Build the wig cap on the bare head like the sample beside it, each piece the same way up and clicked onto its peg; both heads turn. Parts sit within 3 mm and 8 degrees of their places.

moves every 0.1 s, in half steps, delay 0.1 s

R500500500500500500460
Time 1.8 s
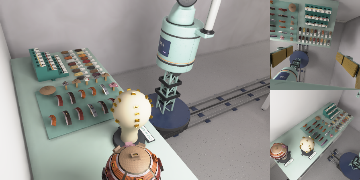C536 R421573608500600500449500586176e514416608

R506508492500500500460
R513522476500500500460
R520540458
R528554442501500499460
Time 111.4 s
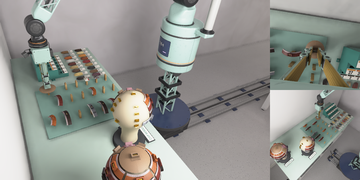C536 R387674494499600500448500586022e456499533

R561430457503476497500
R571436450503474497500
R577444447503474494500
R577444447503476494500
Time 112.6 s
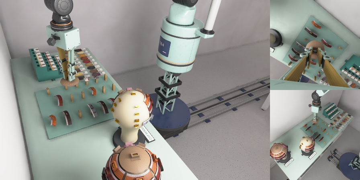C536 R434638462501600502413500549022e493465516

R584454446501478496500
R584454446499478496500
R584454449499476496500
R584454449499476496500
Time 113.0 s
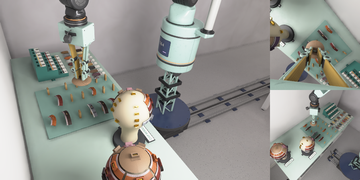C536 R452628451501600502406500534022e506458512

R586454447500478497500
R586458447499478499500
R587458449497476497500
R587460449497476497500
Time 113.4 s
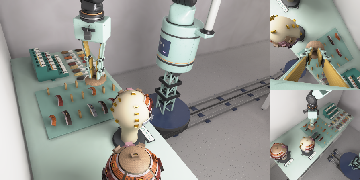C536 R471618440500600502401500517022e520451509

R587462449497476497500
R590466449499476499500
R591472448499474499500
R591480448499472499500
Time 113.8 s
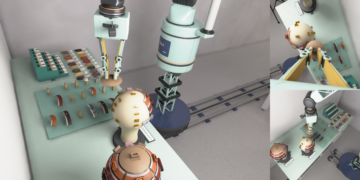C536 R490610429500600500400500498022e533447507

R588498450499470499500
R580516456499470499500
R551532470499480499500
R521538488499490499500
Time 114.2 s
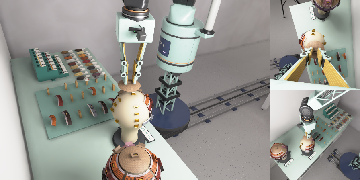C536 R508611420499600501403499477022e542449500

R503526497
R499510501
hold
hold
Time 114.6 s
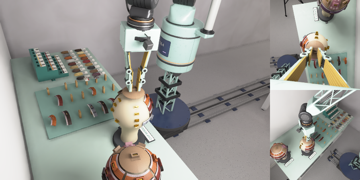C536 R509615419500600500403500475022e541450499

R500510500
R500518500
R501522499
R500520500
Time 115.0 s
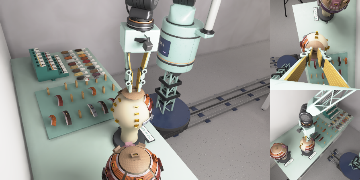C536 R509618419500600500403500475022e541452498

R500520500
R500522500
R500524500
R500534500
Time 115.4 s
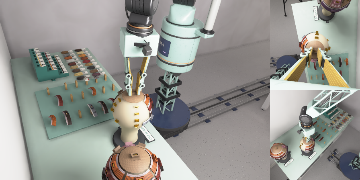C536 R509621419500600500403500475022e540453496

R500536500
hold
hold
R500516500
R500500500
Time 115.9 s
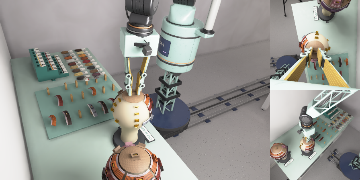C536 R509621419500600500403500475022e540453497

R500496500
hold
hold
R500498500500514500500
R500500500500532500500
